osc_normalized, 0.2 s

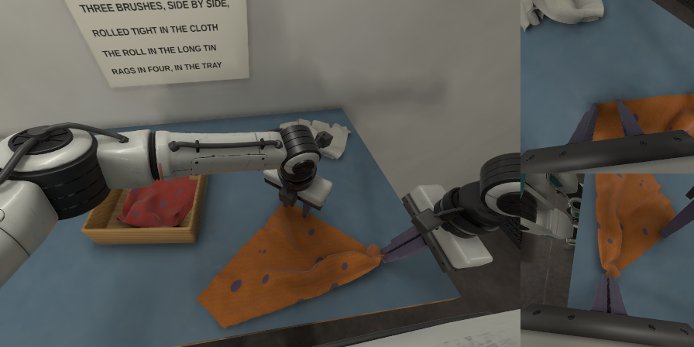R 279 -312 42, 8 14 -99, 100 -4 7, 3. L 439 -159 16, 17 -17 -97, -70 -72 0, 44. Base. Head -10 50. Camera 146 -13 521, 63 -11 -76, -18 -98 0

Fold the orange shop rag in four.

[0.000, 0.000, 0.000, 0.000, 0.000, 0.000, 0.94, 0.004, 0.000, -0.004, 0.000, 0.000, 0.000, 0.36, 0.000, 0.000, 0.000, 0.000, 0.000]
